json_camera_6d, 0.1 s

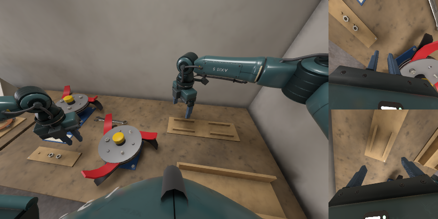R 80 -7 536, -1 73 69, 44 62 -65, 98. L -361 123 461, 0 73 69, 90 -31 32, 26. Base. Camera 528, 0 -73 -68
{"right": {"position": [0.080, -0.007, 0.536], "rotation": [0.900, -0.295, 0.321, 0.436, 0.618, -0.654], "gripper": 0.098}, "left": {"position": [-0.361, 0.123, 0.461], "rotation": [-0.445, -0.616, 0.651, 0.896, -0.305, 0.323], "gripper": 0.026}, "base": [0.000, 0.000, 0.000]}

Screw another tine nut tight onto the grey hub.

{"right": {"position": [0.080, -0.007, 0.536], "rotation": [0.900, -0.296, 0.321, 0.437, 0.618, -0.654], "gripper": 0.098}, "left": {"position": [-0.420, 0.148, 0.476], "rotation": [-0.742, -0.465, 0.483, 0.670, -0.504, 0.545], "gripper": 0.026}, "base": [0.000, 0.000, 0.000]}
